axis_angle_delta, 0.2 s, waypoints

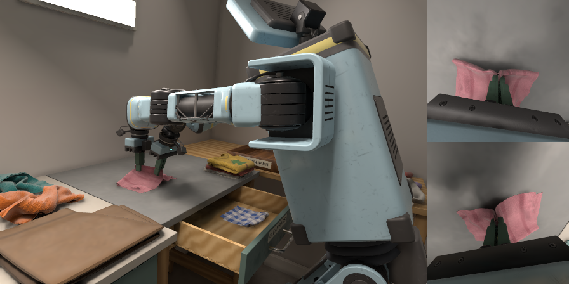R 568 87 869, 29 4 -96, -12 99 1, 3. L 655 101 867, -2 0 -100, 13 -99 0, 3. Base. Camera -157 792 1192, 55 -81 -19, -82 -57 7

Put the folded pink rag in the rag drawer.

right position: -0.1 0.0 0.9; gripper: 0.3
left position: -0.1 0.0 0.9; gripper: 0.3
